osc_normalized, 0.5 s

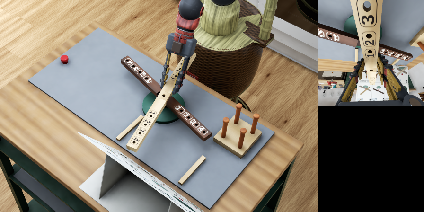R 533 136 1022, 55 14 -83, -24 97 0, 35. Camera 1472 869 2346, -49 -41 -77, -64 77 0

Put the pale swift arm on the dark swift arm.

[-0.216, -0.061, -0.016, 0.003, -0.001, -0.506, 0.61]
